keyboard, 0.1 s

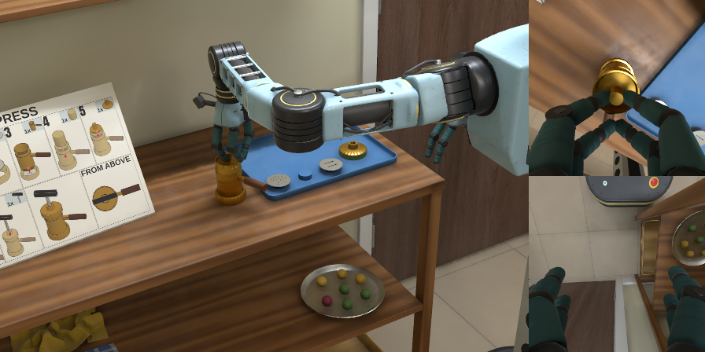R 434 973 1723, 0 100 0, -91 0 -41, 112, tips 19 -66 131, 19 66 131, -19 66 131, -19 -66 131. L -104 830 1490, 0 100 0, 47 0 88, 10, tips 19 13 131, 19 -14 131, -19 -7 129, -19 4 129. Base. Camera 948, -2 51 86, 100 5 0

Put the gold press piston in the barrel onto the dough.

L> thumb 1 2 0 index 0 -3 0 middle 0 -1 0 ring 0 3 0
